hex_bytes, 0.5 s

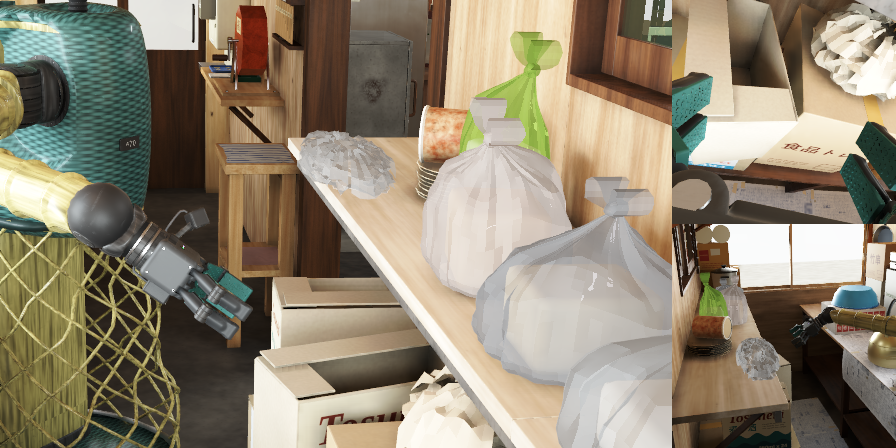R -106 531 1394, 83 56 -2, 7 -14 -99, 112. Camera 1580, 1 28 96, 100 -4 0

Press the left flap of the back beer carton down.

done
